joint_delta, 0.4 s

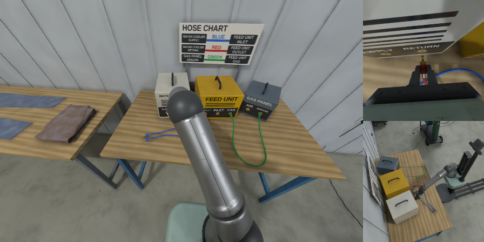R joints -41 43 -28 91 27 27 -6, 661 231 908, 42 6 -91, 15 -99 0, 17. Torso joints 502. Camera 13 158 1516, 70 7 -71, 10 -99 0

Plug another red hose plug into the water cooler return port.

R501505498490500506506484
